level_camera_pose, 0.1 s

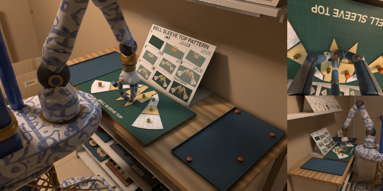R -61 649 965, 0 100 0, -35 0 94, 11, tips 0 -13 146, 12 7 145, -13 7 146. Base. Camera 693, 0 55 83, 100 0 0
R485662491500600500465500594011t500500500i500500500m500500500 B500500500

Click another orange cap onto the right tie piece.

R485661491500600500465500594000t500515492i483492491m519489488
